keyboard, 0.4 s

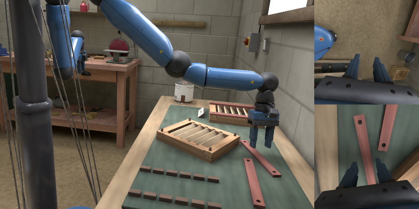R 400 386 830, 2 99 -14, -100 0 -10, 47. L -481 298 1631, -1 97 25, 19 -25 95, 37. Base. Camera 1388, 2 30 96, 100 -6 0

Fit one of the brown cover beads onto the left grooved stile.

R> a1 f33 s1 x40
